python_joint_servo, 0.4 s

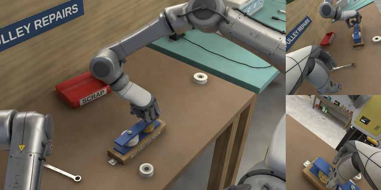R joints 106 24 -123 64 -34 97 30, 558 -56 83, -2 -15 -99, -98 -20 5, 12, tips 16 31 122, 18 71 124, 7 47 80, -11 44 71. L joints 43 77 -23 117 98 -72 -8, 586 325 181, 0 0 -100, -58 82 0, 47, tips 13 -19 134, 26 -82 135, 6 -82 135, -11 -44 71. Torso joints 669. Base. Camera 6 628 861, 50 -61 -61, -77 -64 1
right.servo_j([1.845, 0.412, -2.148, 1.119, -0.595, 1.690, 0.529])
right.gripper.move(0.012)
right.move_thumb(0.016, 0.031, 0.122)
right.move_index(0.018, 0.071, 0.124)
right.move_middle(0.007, 0.047, 0.080)
right.move_ring(-0.011, 0.044, 0.071)
left.servo_j([0.757, 1.337, -0.401, 2.044, 1.706, -1.256, -0.132])
left.gripper.move(0.047)
left.move_thumb(0.013, -0.019, 0.134)
left.move_index(0.026, -0.082, 0.135)
left.move_middle(0.006, -0.082, 0.135)
left.move_ring(-0.011, -0.044, 0.071)
torso.move(0.669)
base.move(0.000, 0.000, 0.000)

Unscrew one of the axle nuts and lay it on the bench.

right.servo_j([1.784, 0.647, -2.141, 1.299, -0.288, 1.313, 1.111])
right.move_thumb(0.017, 0.030, 0.122)
right.move_index(0.018, 0.071, 0.123)
right.move_middle(0.006, 0.047, 0.080)
right.move_ring(-0.011, 0.043, 0.071)
left.servo_j([0.755, 1.338, -0.400, 2.044, 1.707, -1.255, -0.133])
left.move_thumb(0.014, -0.019, 0.134)
left.move_ring(-0.011, -0.044, 0.072)
